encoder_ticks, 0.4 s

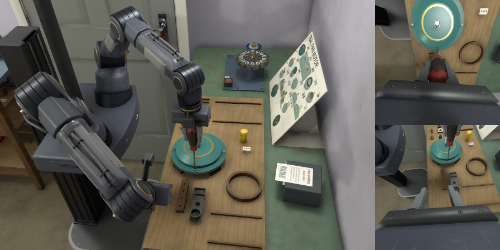R joints 50 26 9 78 15 93 -132, 389 -419 212, 1 71 -71, 100 -2 0, 50. L joints -57 65 -22 51 6 80 128, 455 -202 202, 0 0 -100, 100 -9 0, 33. Torso joints 528. Base. Camera 605 -986 958, -15 74 -66, 99 15 -6
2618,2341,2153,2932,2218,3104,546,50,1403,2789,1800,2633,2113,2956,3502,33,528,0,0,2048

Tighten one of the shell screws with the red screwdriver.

2618,2341,2153,2931,2218,3105,547,50,1443,2775,1910,2645,2013,2945,2991,0,528,0,0,2048
